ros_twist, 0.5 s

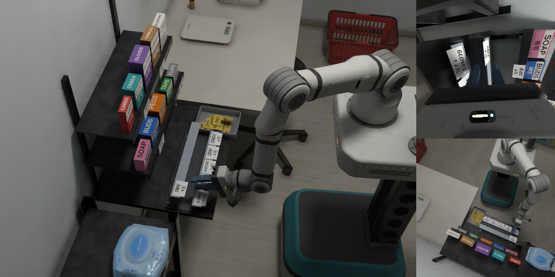R 616 226 67, 93 -10 -34, 34 -3 94, 27. Camera 487 1201 1446, 6 -65 -76, -100 -9 0

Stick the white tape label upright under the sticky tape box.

twist: {linear: {x: 0.029, y: -0.003, z: -0.004}, angular: {x: -0.17, y: 0.02, z: 0.00}}
gripper: {position: 0.027}
